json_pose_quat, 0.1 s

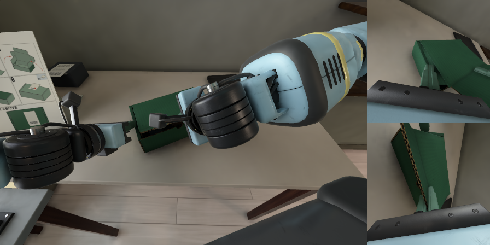R 497 -104 113, 72 6 -69, 69 11 72, 2. L 537 45 85, 66 -51 -55, -44 -86 26, 0. Base. Head -17 48. Camera 233 -23 396, 64 -20 -74, -29 -96 0
{"right": {"position": [0.497, -0.104, 0.113], "rotation": [0.272, 0.605, 0.694, 0.280], "gripper": 0.002}, "left": {"position": [0.537, 0.045, 0.085], "rotation": [0.222, 0.867, -0.149, 0.420], "gripper": 0.000}, "base": [0.000, 0.000, 0.000], "head": [-0.298, 0.839]}

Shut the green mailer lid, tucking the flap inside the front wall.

{"right": {"position": [0.504, -0.104, 0.136], "rotation": [0.287, 0.603, 0.687, 0.287], "gripper": 0.000}, "left": {"position": [0.537, 0.045, 0.082], "rotation": [0.221, 0.869, -0.149, 0.416]}, "base": [0.000, 0.000, -0.001], "head": [-0.299, 0.837]}
